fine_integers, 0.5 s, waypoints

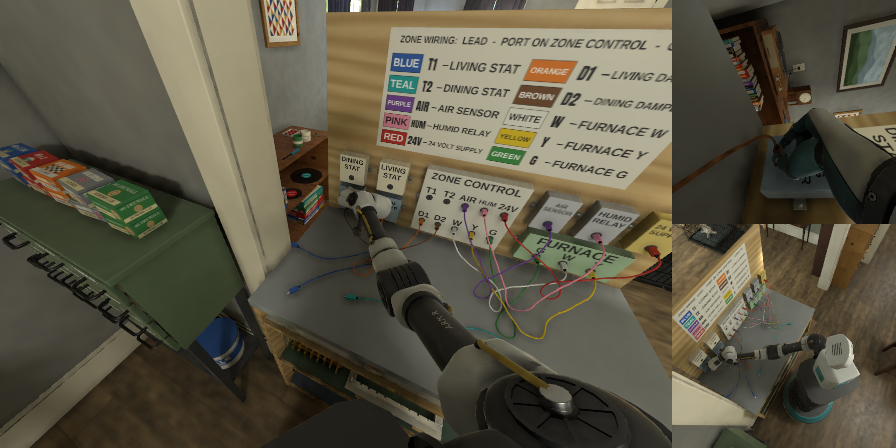R 746 -404 927, 59 -37 -71, 72 64 27, 1, tips 17 34 124, 17 56 125, 7 45 63, -10 42 56, -22 42 51. Base. Head -25 39. Camera 82 -38 1474, 69 -32 -65, -42 -91 1
74640,-40365,92675,10865,21014,-783,115,1739,3423,12403,1676,5600,12517,657,4476,6295,-965,4210,5616,-2183,4190,5095,0,0,0,-4321,6799

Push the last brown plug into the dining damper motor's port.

75014,-41065,92827,10662,21008,-811,0,1736,5709,11501,1995,3451,11555,655,4481,6291,-995,4141,5681,-2117,4111,5142,5,-7,-2,-4320,6802
